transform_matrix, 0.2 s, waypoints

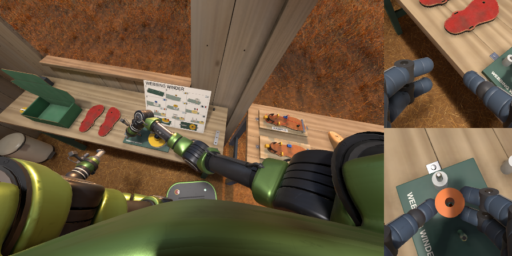R 497 357 885, 36 45 -82, 83 -55 6, 20, tips 0 -18 145, 12 20 146, -12 18 146. L 320 479 993, 65 40 -65, 53 -85 1, 31, tips 0 25 146, 12 -23 147, -12 -23 146. Base. Head -4 62. Camera 97 -2 1636, 47 -3 -88, -7 -100 0
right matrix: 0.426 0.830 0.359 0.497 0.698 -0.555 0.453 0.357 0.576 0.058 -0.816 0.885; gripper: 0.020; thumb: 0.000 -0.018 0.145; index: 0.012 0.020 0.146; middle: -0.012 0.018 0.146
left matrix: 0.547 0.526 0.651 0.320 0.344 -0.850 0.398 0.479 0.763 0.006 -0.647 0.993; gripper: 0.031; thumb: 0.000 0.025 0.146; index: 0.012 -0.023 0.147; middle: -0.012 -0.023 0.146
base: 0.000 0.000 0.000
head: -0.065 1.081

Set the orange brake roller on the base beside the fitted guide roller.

right matrix: 0.436 0.831 0.346 0.499 0.677 -0.556 0.481 0.356 0.593 0.025 -0.805 0.880; gripper: 0.006; thumb: 0.000 -0.009 0.142; index: 0.012 0.014 0.144; middle: -0.012 0.008 0.143
left matrix: 0.548 0.526 0.651 0.320 0.344 -0.850 0.398 0.479 0.763 0.006 -0.647 0.993; middle: -0.012 -0.024 0.146
